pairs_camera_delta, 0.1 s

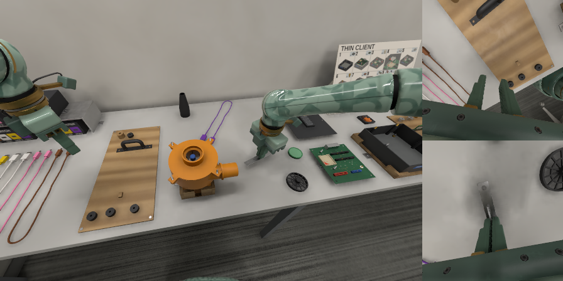R 178 49 561, 2 67 74, 47 64 -60, 2. L -358 14 401, 1 68 74, 78 46 -43, 25. Base. Head 0 48. Camera 1291, 0 -67 -74

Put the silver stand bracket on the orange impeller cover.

R: position x=-4 y=-32 z=-36 rotation rx=-0.1 ry=+0.0 rz=+0.0 grip=-2 | L: position x=+0 y=+0 z=+0 | base forward=+0 left=+0 turn_left=+0.0
